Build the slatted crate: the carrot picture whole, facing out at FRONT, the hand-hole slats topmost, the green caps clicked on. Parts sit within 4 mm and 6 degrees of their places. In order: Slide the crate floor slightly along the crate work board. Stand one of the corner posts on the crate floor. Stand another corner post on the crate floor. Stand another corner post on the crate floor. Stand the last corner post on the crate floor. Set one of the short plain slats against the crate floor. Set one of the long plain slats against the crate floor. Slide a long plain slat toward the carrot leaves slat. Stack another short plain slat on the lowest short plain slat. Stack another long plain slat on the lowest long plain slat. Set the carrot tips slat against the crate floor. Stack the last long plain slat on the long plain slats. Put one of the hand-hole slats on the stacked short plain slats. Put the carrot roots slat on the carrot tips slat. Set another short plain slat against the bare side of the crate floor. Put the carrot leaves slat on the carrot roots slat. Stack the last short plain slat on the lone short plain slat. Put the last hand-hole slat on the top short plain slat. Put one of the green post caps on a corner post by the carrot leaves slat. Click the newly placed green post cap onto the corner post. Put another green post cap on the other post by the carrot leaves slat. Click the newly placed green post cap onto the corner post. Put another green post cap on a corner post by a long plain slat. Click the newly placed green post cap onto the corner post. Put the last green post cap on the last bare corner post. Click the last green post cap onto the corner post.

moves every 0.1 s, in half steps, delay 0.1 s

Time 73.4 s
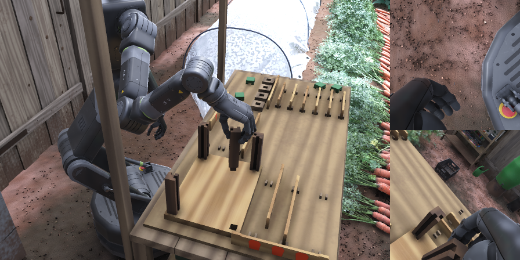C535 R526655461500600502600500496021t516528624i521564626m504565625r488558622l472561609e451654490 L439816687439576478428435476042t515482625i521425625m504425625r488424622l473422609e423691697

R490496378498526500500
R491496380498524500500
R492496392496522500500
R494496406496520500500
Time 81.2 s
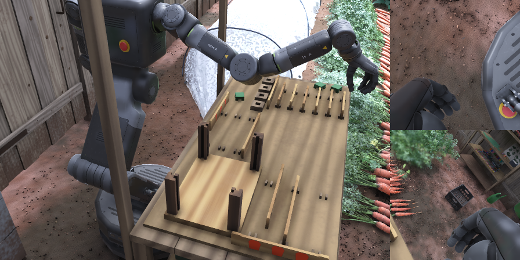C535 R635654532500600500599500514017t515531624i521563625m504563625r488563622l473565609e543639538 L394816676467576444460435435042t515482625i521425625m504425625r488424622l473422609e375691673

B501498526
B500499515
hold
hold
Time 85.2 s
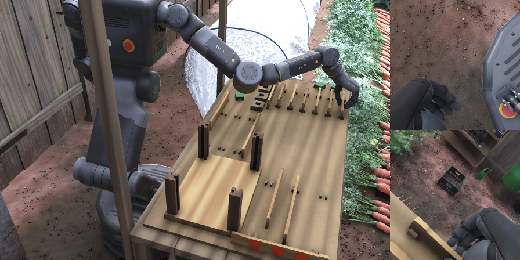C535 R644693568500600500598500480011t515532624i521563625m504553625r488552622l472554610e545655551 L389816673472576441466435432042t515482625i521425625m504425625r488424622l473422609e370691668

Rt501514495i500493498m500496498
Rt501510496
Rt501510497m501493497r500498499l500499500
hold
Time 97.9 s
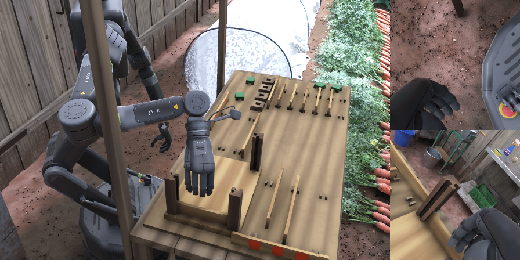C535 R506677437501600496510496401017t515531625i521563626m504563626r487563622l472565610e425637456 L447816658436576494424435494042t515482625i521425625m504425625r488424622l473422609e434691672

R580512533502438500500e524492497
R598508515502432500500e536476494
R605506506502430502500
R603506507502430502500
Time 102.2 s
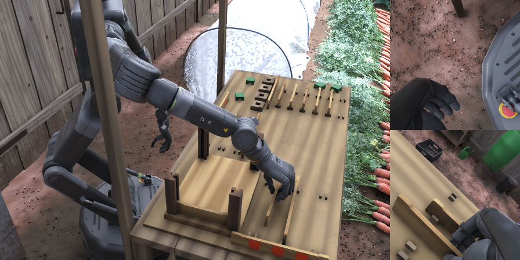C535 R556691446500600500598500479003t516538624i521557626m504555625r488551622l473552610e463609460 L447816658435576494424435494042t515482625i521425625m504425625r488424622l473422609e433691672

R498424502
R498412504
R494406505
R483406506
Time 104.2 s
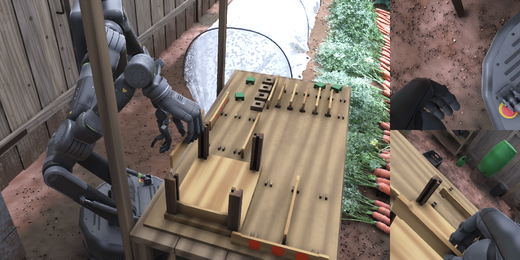C535 R494653461505600499598495482003t516538624i522557626m504555625r487551621l473552610e414660467 L447816658436576494424435494042t515482625i521425625m504425625r488424622l473422609e434691672

hold
hold
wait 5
R504500502500500502500m500499500
R504504504502498502500
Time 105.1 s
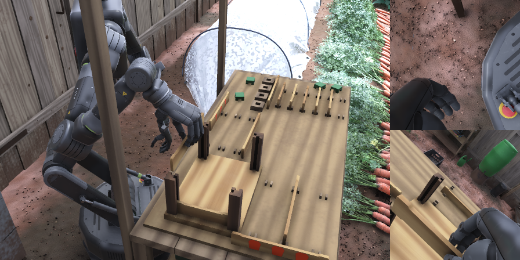C535 R494655461505600499598495482003t516538624i522557626m504555625r487551621l473552610e412660468 L447816658436576494424435494042t515482625i521425625m504425625r488424622l473422609e434691672

R502508504
R500512502
R500514502
R502512504
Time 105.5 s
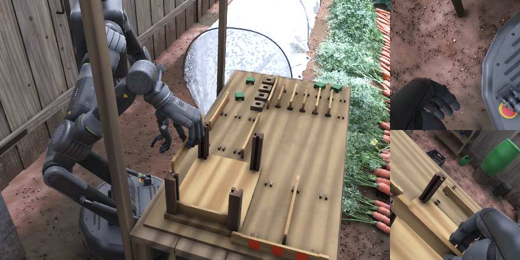C535 R494657461504600500598496483003t516538624i522557626m504555625r487551621l473552610e411661468 L447816658436576494424435494042t515482625i521425625m504425625r488424622l473422609e434691672

hold
R502500502
hold
hold
R502514502
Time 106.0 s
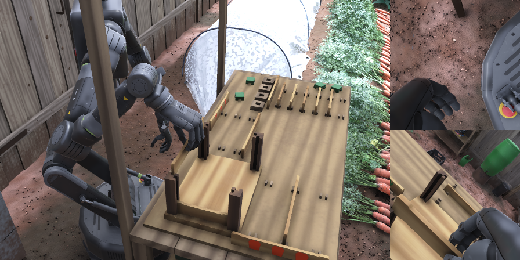C535 R494659461504600500598496483003t516538624i522557626m504555625r487551621l473552610e411662469 L447816658436576494424435494042t515482625i521425625m504425625r488424622l473422609e434691672

R502532504
R500550504
R500560502
R500568502
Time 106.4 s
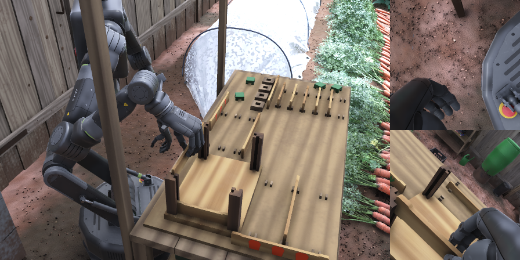C535 R494665461504600500598496483003t516538624i522557626m504555625r487551621l473552610e408665472 L447816658436576494424435494042t515482625i521425625m504425625r488424622l473422609e434691672

R502568502
R502566502
R502560502
R500548502
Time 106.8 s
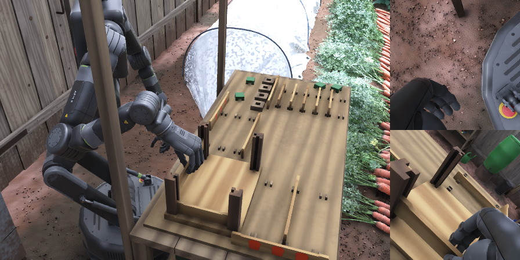C535 R494680461504600500598496483003t516538624i522557626m504555625r487551621l473552610e403671479 L447816658436576494424435494042t515482625i521425625m504425625r488424622l473422609e434691672

R500532502t499511497i499492498r501498499
R500516504t500504499i500497499m500499500r500499500
R502502502t500499500i500501500m500501500r500501500l500501500
Rt500499500m500502500l500502500
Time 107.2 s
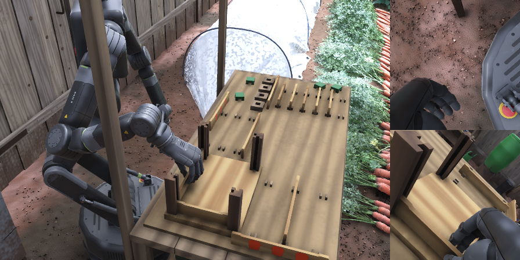C535 R494688461504600500598496483004t516537625i522557626m504555625r488551621l473552610e401673483 L447816658436576494424435494042t515482625i521425625m504425625r488424622l473422609e434691672

Rt500498500i500502500m500503500r500502500l500503500
Rt500498500i500502500m500503500r500503500l500503500
Rt500496500i500505500m500506500r500507500l500506500
Ri500503500r500509500l500508500
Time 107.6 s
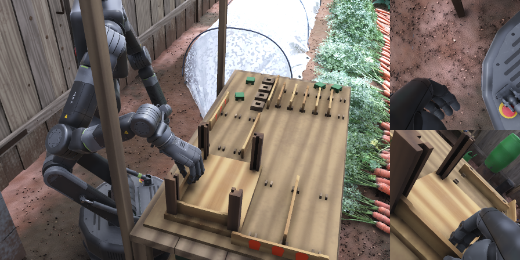C535 R494688461504600500598496483009t516535625i522559626m504558625r487554621l473555610e401673483 L447816658435576494424435494042t515482625i521425625m504425625r488424622l473422609e434691672

Rt499498500m500503500
Ri499500500l500506500
Rl500503500
hold
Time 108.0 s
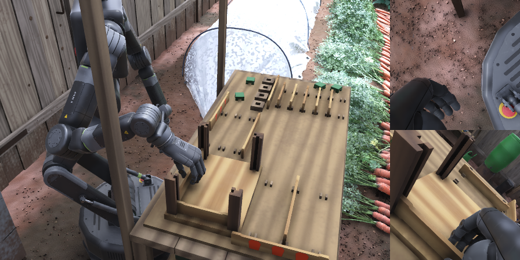C535 R494688461504600500598496483016t515532625i522562626m504562625r487562621l473563610e401673483 L447816658436576494424435494042t515482625i521425625m504425625r488424622l473422609e434691672

hold
R502484502
R502466502
R502448504
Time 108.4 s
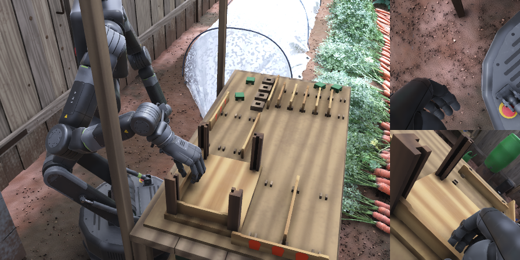C535 R494686461504600500598496483016t515531625i521562626m504562625r487562621l473565610e401673482 L447816658436576494424435494042t515482625i521425625m504425625r488424622l473422609e434691672

R503440506500498502500t500499500r500501500
R511452509500488502500
R520470516500476500500
R529488523500462500500
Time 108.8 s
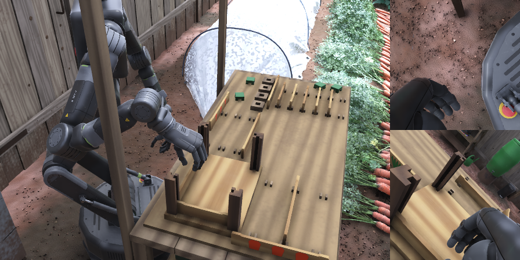C535 R495676462503600500599497489017t515531625i521562626m504562625r487563621l473565610e405669477 L447816658436576494424435494042t515482625i521425625m504425625r488424622l473422609e434691672

R538496530500450502500
R544500535500442502500
R549500539498438502500
R551500541498434500500
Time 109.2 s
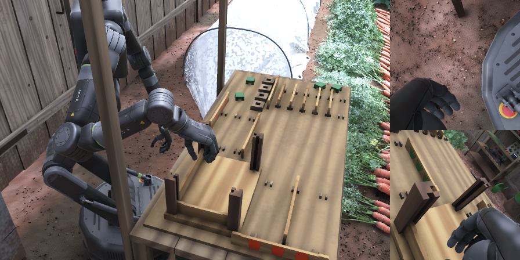C535 R503675468502600501596498527017t515531625i521562626m504562625r487563621l473565610e412664470 L447816658435576494424435494042t515482625i521425625m504425625r488424622l473422609e434691672

R551500541500434500500
R549502541500434500500
R549500541498434500500
R549500541498434500500
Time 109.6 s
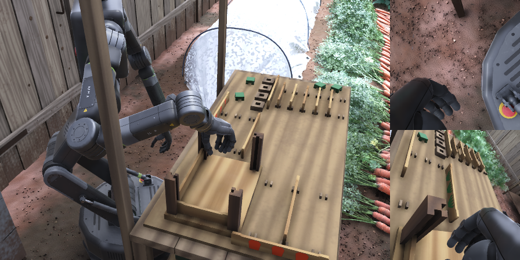C535 R514676477501600501571499571017t515531625i521562626m504562625r487563621l473565610e426656463 L447816658436576494424435494042t515482625i521425625m504425625r488424622l473422609e434691672

R547500539500438500500e576428475
R540500534500446500500e566424481
R533500526500456500500
R525500521500466500500
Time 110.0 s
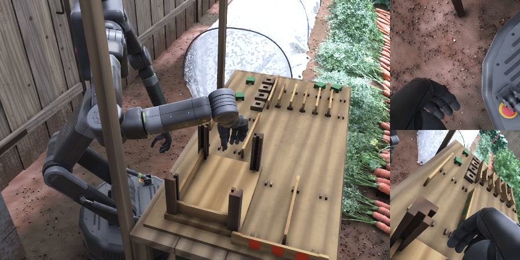C535 R523676484500600500534500594017t515531625i521562626m504562625r487563621l473565610e442641457 L447816658435576494424435494042t515482625i521425625m504425625r488424622l473422609e434691672

R518500514500478498500
R509500509500488498500e514482500
R502500504500496500500e506490499
hold
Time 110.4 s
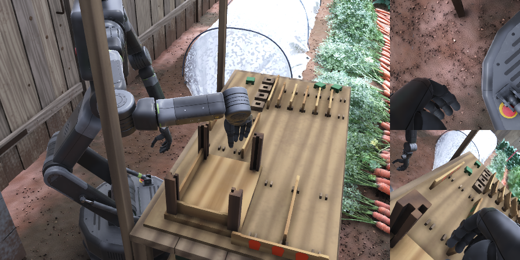C535 R527676486500600500520500598017t515531625i521562626m504562625r487563621l473565610e449631457 L447816658435576494424435494042t515482625i521425625m504425625r488424622l473422609e434691672

hold
R500498504
B500500505
B501499514
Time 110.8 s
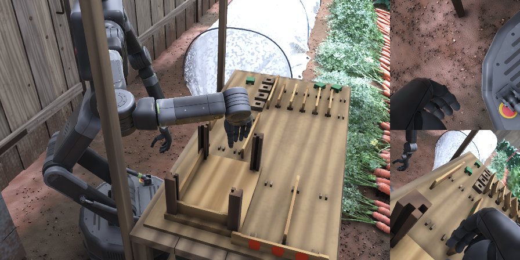C535 R527676486500600500520500598017t515531625i521562626m504562625r487563621l473565610e450631457 L447816658435576494424435494042t515482625i521425625m504425625r488424622l473422609e434691672

B503497525
B504495536
B504495547
B505494556
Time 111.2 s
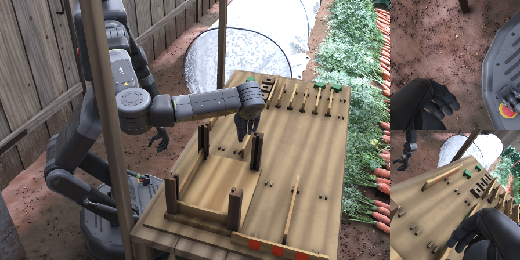C535 R537676495500600500511500599017t515531625i521562626m504562625r487563621l473565610e460631458 L442816660436576488425435488042t515482625i521425625m504425625r488424622l473422609e429691672

B506493563
B507492569
B507492575
B507492576
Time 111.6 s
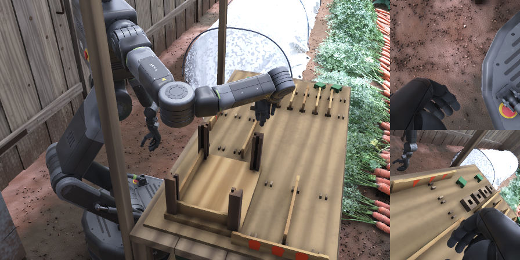C535 R556676518500600500491500600017t515531625i521562626m504562625r487563621l473565610e487631467 L431816661440576476429435473042t515482625i521425625m504425625r488424622l473422609e416691671

B508492577
B508492576
B507492576
B507493570
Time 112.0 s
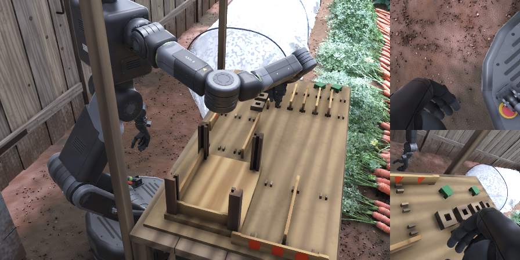C535 R573676550500600500468500595017t515531625i521562626m504562625r487563621l473565610e517631484 L418816660447576463437435457042t515482625i521425625m504425625r488424622l473422609e401691666

B506493563
B506494557
B504495548
B504496539
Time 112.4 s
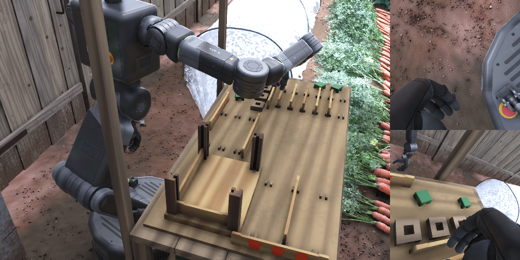C535 R580677578500600500451500587017t515531625i521562626m504562625r487563621l473565610e539631503 L408816657455576453446435446042t515482625i521425625m504425625r488424622l473422609e390691659

B502497527
B502498517
hold
hold
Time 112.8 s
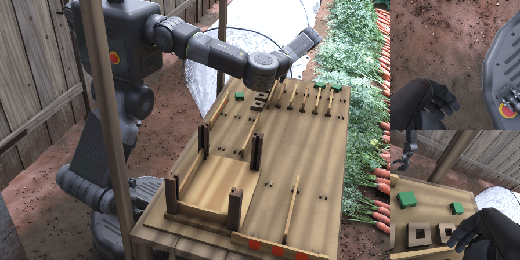C535 R582676589500600500445500583017t515531625i521562626m504562625r487563621l473565610e548631514 L404816655459576450450435442042t515482625i521425625m504425625r488424622l473422609e385691655

hold
hold
hold
R501500508500490500500
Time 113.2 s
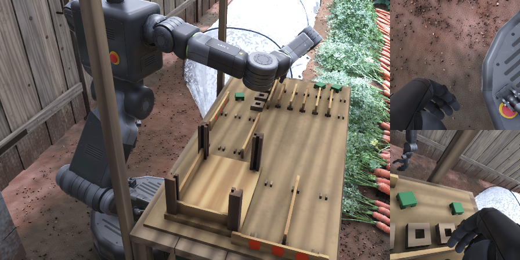C535 R582676589500600500445500583017t515531625i521562626m504562625r487563621l473565610e548631514 L404816655459576450450435442042t515482625i521425625m504425625r488424622l473422609e385691655

R502502518500480500500
R504504532500466500500
R505508542500454500500
R506510554500444500500
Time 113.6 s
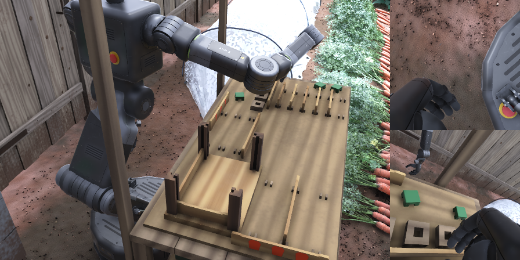C535 R583678593500600500430500571017t515531625i521562626m504562625r487563621l473565610e551638521 L404816655459576450450435442042t515482625i521425625m504425625r488424622l473422609e385691655

R504508558498436498500e527518616
R504506554498440498500e523492600
R505502544500450500500e517480581
R503502530500464500500e510480557
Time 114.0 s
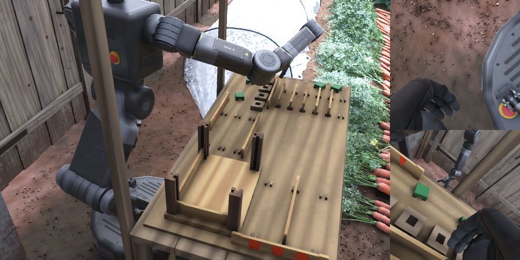C535 R584680605500600500406500535017t515531625i521562626m504562625r487563621l473565610e556643544 L404816655458576450450435442042t515482625i521425625m504425625r488424622l473422609e385691656

R500500520500476498500e508482535
R499500510500488498500e504488516
hold
hold
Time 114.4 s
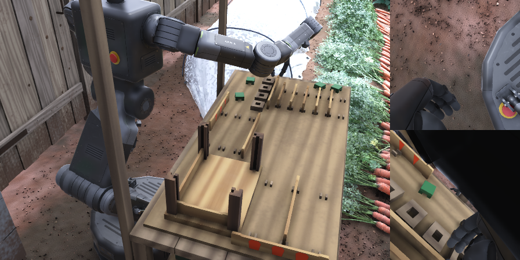C535 R585680608500600499402500519017t515531625i521562626m504562625r487563621l473565610e558639553 L404816655458576450450435442042t515482625i521425625m504425625r488424622l473422609e385691656

hold
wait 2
R496496498
hold
hold
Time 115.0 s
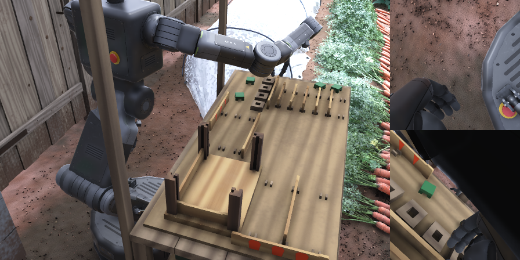C535 R585680608500600499402500519017t515531625i521562626m504562625r487563621l473565610e558639553 L404816655459576450450435442042t515482625i521425625m504425625r488424622l473422609e385691655

R498498500
hold
R498500500
R498508500
R498520500502500500500
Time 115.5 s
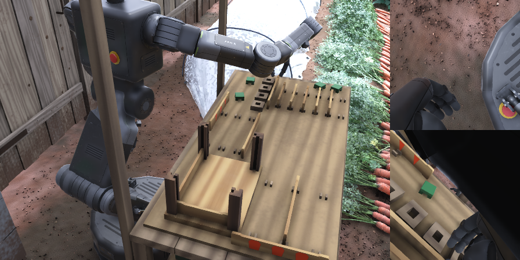C535 R585681608500600500402500519017t515531625i521562626m504562625r487563621l473565610e558639553 L404816655459576450450435442042t515482625i521425625m504425625r488424622l473422609e385691655

R498532502e500500496
R498536502t500502500i500498500r500498500l500499500
R498530500m500499500
R496522500
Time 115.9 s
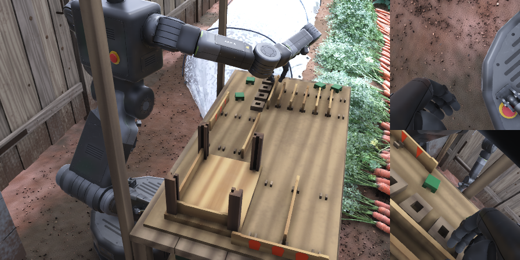C535 R585688608500600500402500520015t515531625i521561626m504562625r487562621l473564610e558640552 L404816655459576450450435442042t515482625i521425625m504425625r488424622l473422609e385691655

R498510500
hold
hold
Rt500504500i500496500m500497500r500497500l500497500
Rt500506500i500493500m500495500r500495500l500494500
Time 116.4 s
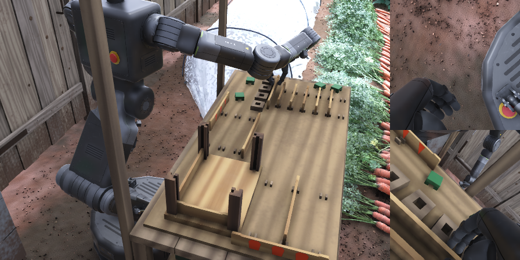C535 R585691608500600500402500519013t515532625i521560626m504561625r487561621l473564610e557641553 L404816655459576450450435442042t515482625i521425625m504425625r488424622l473422609e385691655

Rt500506500m500495500r500495500
Rt500501499i500497499m500494500r500495500l500494500
Rt500501499i500498499m500495500r500495500l500494500
Rt500503499i500497499m500497500r500495500
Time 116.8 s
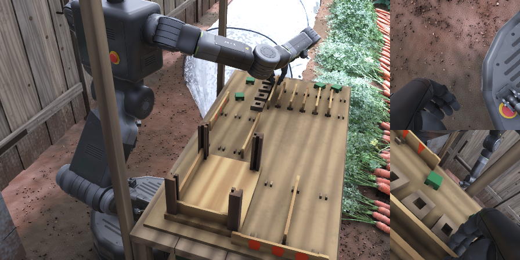C535 R585690608500600500402500519006t515535625i521557627m504556626r487556622l473557610e557641553 L404816655459576450450435442042t515482625i521425625m504425625r488424622l473422609e385691655

Rt501510498i500494499m500500499r500494500l500495499
Rt501516495i500491497m501499498
R496498498t502518494i499489496m501498498r501498499
R492498487r501496498
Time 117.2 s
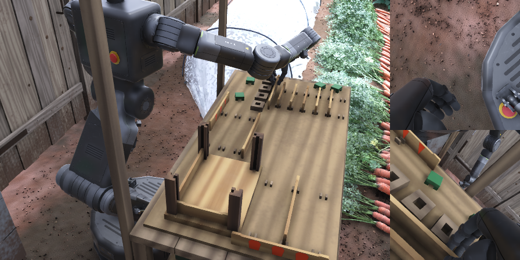C535 R585690608500600500402500519004t515536625i521556626m504554625r487551622l472551609e557641553 L404816655459576450450435442042t515482625i521425625m504425625r488424622l473422609e385691655

R487498471t501517494
R483498456r500497499
R478496448
R478498444
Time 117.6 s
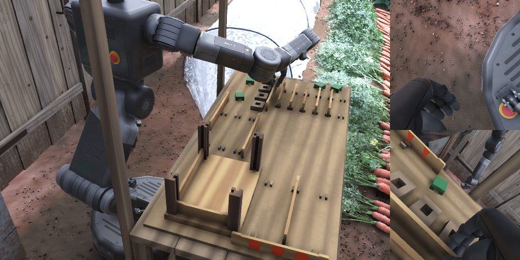C535 R582691602500600500402500519003t515537625i521556626m504554625r487550622l472551609e557641545 L404816655459576450450435442042t515482625i521425625m504425625r488424622l473422609e385691655

R478498444
R478498444
R478498446
R478498446r501496498
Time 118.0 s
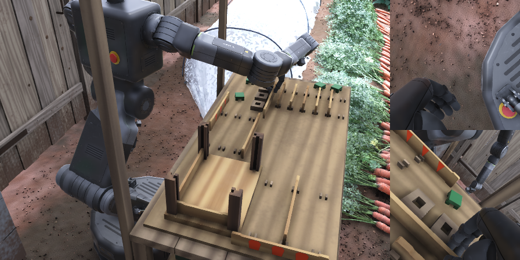C535 R578691590501600500402500519003t515537625i521556626m504554625r487551622l472551609e555637531 L404816655459576450450435442042t515482625i521425625m504425625r488424622l473422609e385691655

R478498444
R478498444
R480498446
R483498456
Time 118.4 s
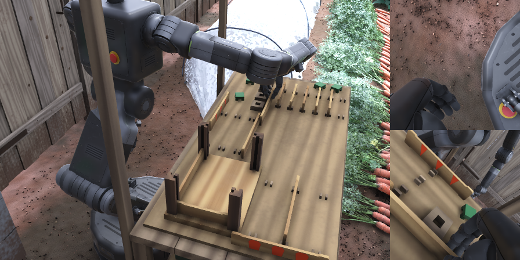C535 R573691578501600500402500520003t515537625i521556626m504554625r487550622l472551609e552628519 L404816655459576450450435442042t515482625i521425625m504425625r488424622l473422609e385691655

R487498469t500512496i500492497r501498499
R492498485t500504499i500497499m500499500r500499500
Rt500499500i500501500m500501500r500501500l500501500
Rt500499500m500502500r500501500l500502500
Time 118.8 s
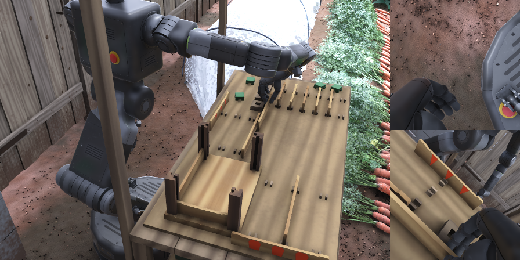C535 R570690570501600501402500519004t516536625i521556626m504554625r488550622l472551609e549621513 L404816655459576450450435442042t515482625i521425625m504425625r488424622l473422609e385691655

Rt500499500i500502500m500503500r500502500l500503500
Rt500498500i500502500m500503500r500503500l500503500
Rt500495499i499507499m500506500r500507500l500507500
Ri500506499r500509499l500510500
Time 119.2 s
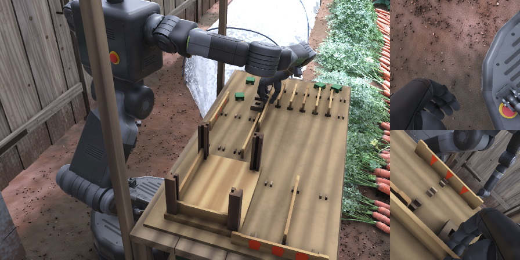C535 R570690570500600501402500519009t515534625i521558626m504557625r487553622l472553609e549621513 L404816655459576450450435442042t515482625i521425625m504425625r488424622l473422609e385691655

Rt500498499i500504499m500504500r500509500
Rl500506500
R498496502i500499500
R498484502
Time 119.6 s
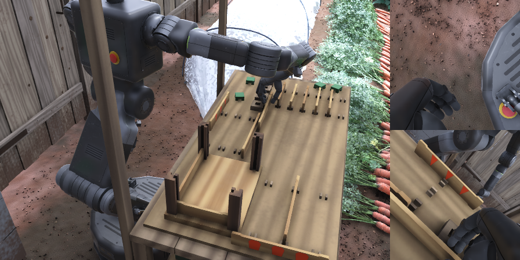C535 R570690570500600500402500519017t515530624i521563625m504562625r487563622l472563609e549621513 L404816655459576450450435442042t515482625i521425625m504425625r488424622l473422609e385691655

R500472502
R500462502
R498456502
R498460500
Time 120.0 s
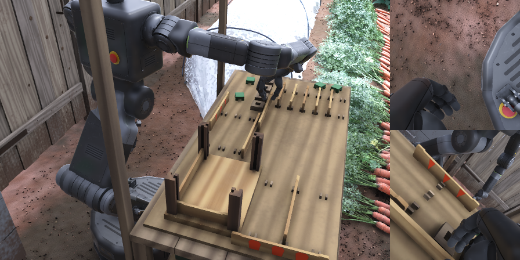C535 R570686571500600501402500520017t515531624i521563625m504562625r487563622l472565609e549619513 L404816655459576450450435442042t515482625i521425625m504425625r488424622l473422609e385691655

R498470500
R500482502
hold
hold
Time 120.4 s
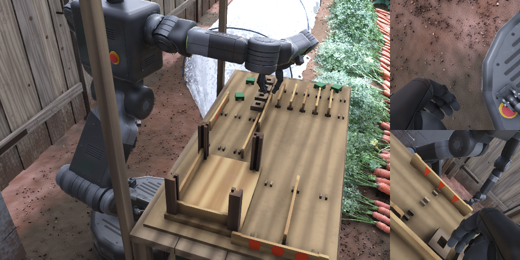C535 R570679570500600500402500519017t515531624i521563625m504562625r487563622l472565609e548617512 L404816655459576450450435442042t515482625i521425625m504425625r488424622l473422609e385691655

hold
hold
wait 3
R510502515
R521504528
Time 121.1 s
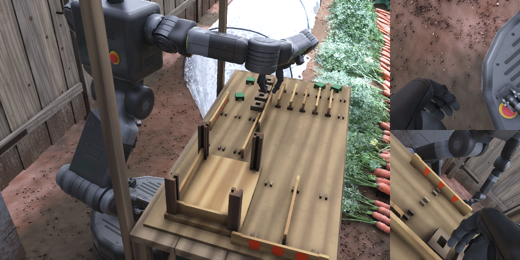C535 R571679571500600500402500519017t516531624i521563625m504562625r487563622l472565609e549617512 L404816655459576450450435442042t515482625i521425625m504425625r488424622l473422609e385691655

R537508544
R549510557500502500500e526568568
R551510563
R549508561
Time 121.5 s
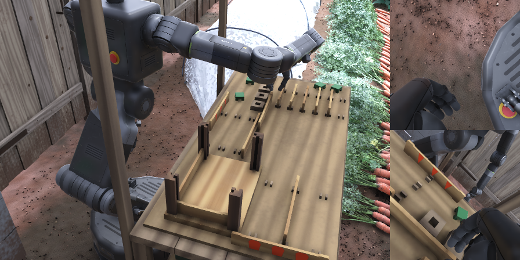C535 R580681580500600501402499520017t516531624i521563625m504562625r487563622l472565609e553629522 L404816655459576450450435442042t515482625i521425625m504425625r488424622l473422609e385691655

R536508548
R521504530
R511500513
R502498504
